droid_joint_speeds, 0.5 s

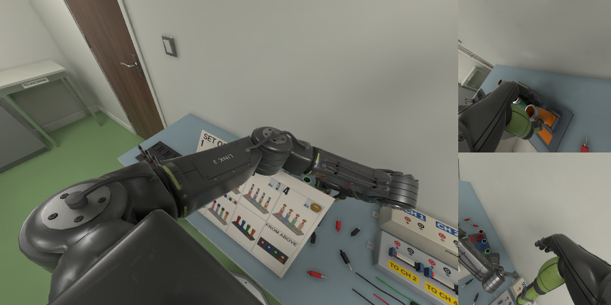R joints 112 32 -59 83 -91 101 -156, 489 -132 531, -1 -1 -100, 86 50 -1, 96, tips 15 -12 123, 21 106 124, 4 106 125, -13 107 122, -28 104 102. L joints 79 -11 -97 59 54 -105 125, 522 -40 99, -3 3 -100, -55 -84 -1, 25, tips 15 -27 124, 24 -65 125, 6 -69 125, -10 -43 56, -22 -42 51. Torso joints 472. Base. Head 38 47. Camera 87 47 621, 54 42 -73, 62 -79 0

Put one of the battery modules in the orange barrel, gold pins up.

[0.00, 0.00, 0.00, 0.00, 0.00, 0.00, 0.00, 0.00, 0.000, 0.000, 0.000, 0.000, 0.000, 0.000, 0.000, 0.000, 0.000, 0.000, 0.000, 0.000, 0.000, 0.000, 0.000, 0.12, 0.03, 0.11, 0.10, 0.05, -0.14, -0.03, 0.68, 0.000, 0.006, 0.001, 0.000, -0.004, 0.000, 0.000, -0.003, 0.000, 0.000, -0.001, 0.002, 0.000, 0.000, 0.000, 0.000, 0.000, 0.000, 0.000, 0.00, 0.00]
